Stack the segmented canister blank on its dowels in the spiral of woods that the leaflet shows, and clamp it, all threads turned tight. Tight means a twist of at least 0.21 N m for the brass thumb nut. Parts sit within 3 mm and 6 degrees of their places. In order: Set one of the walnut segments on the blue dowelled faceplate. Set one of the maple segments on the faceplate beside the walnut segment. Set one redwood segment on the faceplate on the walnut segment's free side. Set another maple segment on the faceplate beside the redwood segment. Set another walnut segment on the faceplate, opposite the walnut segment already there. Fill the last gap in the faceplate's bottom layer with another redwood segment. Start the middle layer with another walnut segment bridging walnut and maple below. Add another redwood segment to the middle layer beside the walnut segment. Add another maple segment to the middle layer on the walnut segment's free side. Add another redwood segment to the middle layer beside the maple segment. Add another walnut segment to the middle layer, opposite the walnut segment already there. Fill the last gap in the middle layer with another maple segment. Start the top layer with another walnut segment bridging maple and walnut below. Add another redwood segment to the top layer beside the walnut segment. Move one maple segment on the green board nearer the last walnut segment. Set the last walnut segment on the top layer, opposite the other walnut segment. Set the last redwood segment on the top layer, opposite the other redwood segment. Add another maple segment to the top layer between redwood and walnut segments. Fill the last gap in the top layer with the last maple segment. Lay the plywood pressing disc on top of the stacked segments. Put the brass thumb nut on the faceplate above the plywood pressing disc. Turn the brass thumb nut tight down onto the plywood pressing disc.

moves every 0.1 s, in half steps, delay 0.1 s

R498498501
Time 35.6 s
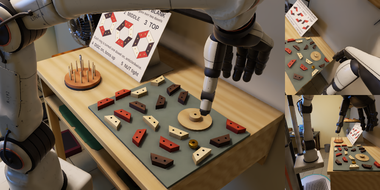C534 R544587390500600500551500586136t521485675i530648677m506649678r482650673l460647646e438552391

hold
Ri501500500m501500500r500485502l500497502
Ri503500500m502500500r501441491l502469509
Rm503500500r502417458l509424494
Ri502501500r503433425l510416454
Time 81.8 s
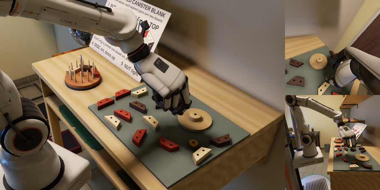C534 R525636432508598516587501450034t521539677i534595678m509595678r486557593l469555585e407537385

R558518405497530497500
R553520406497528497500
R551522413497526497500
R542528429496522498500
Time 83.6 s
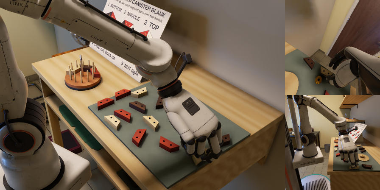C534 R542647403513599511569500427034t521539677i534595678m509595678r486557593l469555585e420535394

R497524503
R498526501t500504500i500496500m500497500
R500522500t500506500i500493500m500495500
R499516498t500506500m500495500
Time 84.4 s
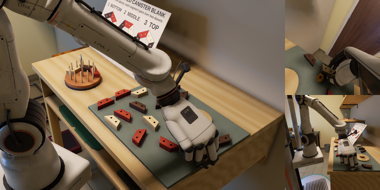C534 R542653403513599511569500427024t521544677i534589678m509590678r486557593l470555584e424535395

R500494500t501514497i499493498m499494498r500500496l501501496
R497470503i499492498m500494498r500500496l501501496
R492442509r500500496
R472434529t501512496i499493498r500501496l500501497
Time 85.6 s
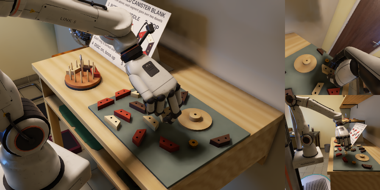C534 R516635430513599510570498429021t521546676i534588678m509589678r486560580l469559572e407538380

R422482578501496504500
R424482580501496504500
R424482580501496504500
R422482578501496504500
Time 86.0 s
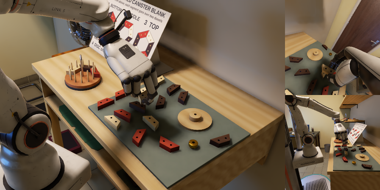C534 R499631447514598511571498430021t521546676i534588678m509589677r485561579l469560572e413538376

R424484577501494504500
R424482580
R422482578503496503500
R424482577503496503500
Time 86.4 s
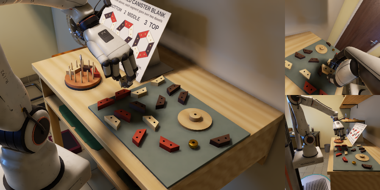C534 R480626466513599511573498432021t521546676i534588678m509589677r485561579l469560572e422536383

R424484577
R424488580501496504500
R422492581
R422496578501496502500
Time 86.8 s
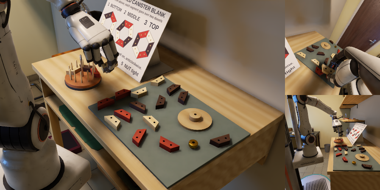C534 R466623481513599511574498433021t521546676i534588678m509589677r485561579l469560572e424535393

R425504576501496502500
R438526562503496503500
R454548545
R474556525
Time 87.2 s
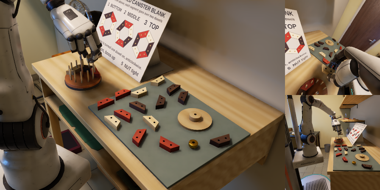C534 R450625497513599511576497435021t521546676i534588678m509589677r485561579l469560572e423536409

R491548508
R502528499
hold
hold
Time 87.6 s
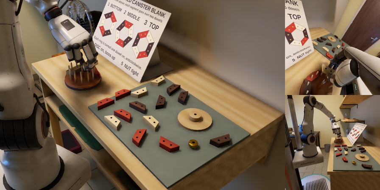C534 R446635500512599512576498435021t521546676i534588678m509589677r485561579l469560572e422537415

hold
hold
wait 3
R502500496
hold
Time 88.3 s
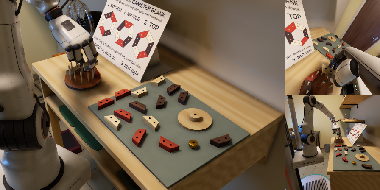C534 R447635500512599512576499435021t521546676i534588678m509589677r485561579l469560572e422537414

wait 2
R502500499
R501504502
R501508502
R501508502
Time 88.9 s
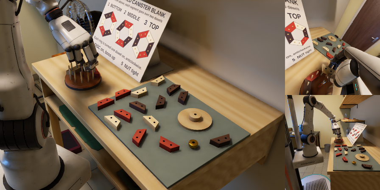C534 R447636500512599512576499435021t521546676i534588678m509589677r485561579l469560572e422537415

R502508499
R502508499
R502510499
R500510497
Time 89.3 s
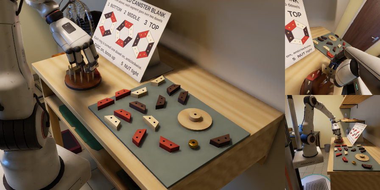C534 R447637501512599512576499435021t521546676i534588678m509589677r485561579l469560572e422537415

R500508497
R502508499
R502508499
R502510496
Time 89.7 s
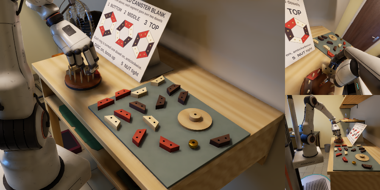C534 R447640501512599512576499435021t521546676i534588678m509589677r485561579l469560572e422538417

R502510496
R500510497
R502510499
R502510499
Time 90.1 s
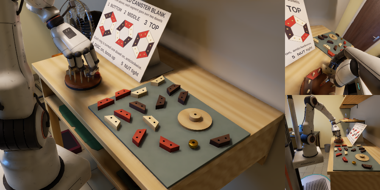C534 R447642501512599512576499435021t521546676i534588678m509589677r485561579l469560572e421538417

R502508496
R502508496
R500508497
R500510497
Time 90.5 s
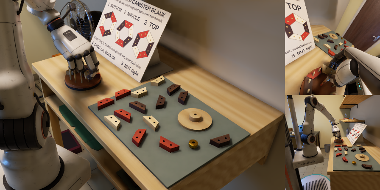C534 R447644501512599512576499435021t521546676i534588678m509589677r485561579l469560572e421538418

R500510497
R502510496
R502510496
R500510497
